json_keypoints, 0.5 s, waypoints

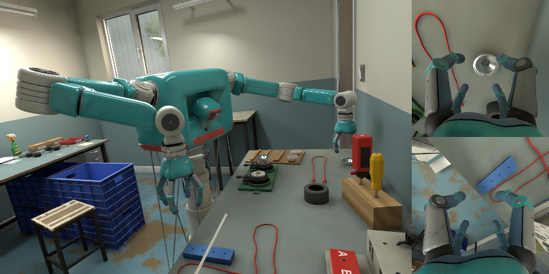R 306 -404 152, -1 -2 -100, 35 -94 1, 71, tips 0 -42 123, 42 0 123, 0 42 123, -42 0 123. L 560 369 76, -1 0 -100, 56 83 0, 75, tips 0 45 123, 44 0 123, 0 -44 123, -44 0 123. Base. Camera 748 -824 453, -61 76 -23, 79 59 -13
{"right": {"points": [306.4, -402.6, 272.2, 290.0, -362.1, 151.6, 321.5, -446.9, 152.8], "thumb": [0.0, -42.0, 123.0], "index": [42.2, 0.0, 123.4], "middle": [0.0, 41.9, 122.9], "ring": [-41.8, 0.0, 123.2]}, "left": {"points": [561.1, 368.8, 195.7, 586.4, 408.3, 75.5, 533.2, 329.5, 76.0], "thumb": [0.0, 44.5, 123.3], "index": [43.6, 0.0, 123.1], "middle": [0.0, -44.0, 123.2], "ring": [-43.9, 0.0, 123.3]}, "base": [0.0, 0.0, 0.000]}

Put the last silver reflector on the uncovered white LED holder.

{"right": {"points": [306.2, -402.5, 272.3, 289.6, -361.8, 151.8, 321.2, -447.0, 152.9], "thumb": [0.0, -42.2, 123.0], "index": [42.5, 0.0, 123.4], "middle": [0.0, 42.2, 122.9]}, "left": {"points": [573.1, 368.1, 175.9, 595.5, 410.1, 55.8, 550.1, 326.3, 55.9], "thumb": [0.0, 44.7, 123.3], "index": [43.9, 0.0, 123.2], "middle": [0.0, -44.3, 123.3], "ring": [-43.7, 0.0, 123.3]}, "base": [0.0, 0.0, -0.001]}
